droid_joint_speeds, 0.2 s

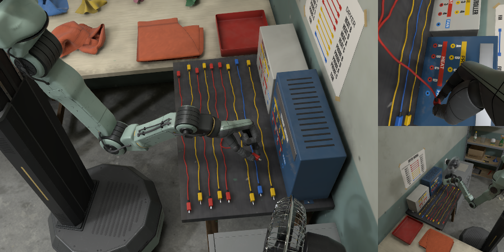R joints 8 19 113 16 -75 -77, 724 -53 119, 63 -44 -64, 56 83 -1, 0, tips 19 43 149, 21 70 150, 8 54 76, -14 51 67. Torso joints 592. Base. Camera 713 -761 1222, -16 58 -80, 98 17 -7

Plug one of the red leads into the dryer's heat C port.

[0.07, -0.01, -0.26, 0.69, 0.07, -0.67, 1.00, 0.000, 0.000, 0.000, 0.000, 0.000, 0.000, 0.000, 0.000, 0.000, 0.000, 0.000, 0.000, 0.000, 0.000, 0.000, 0.00]
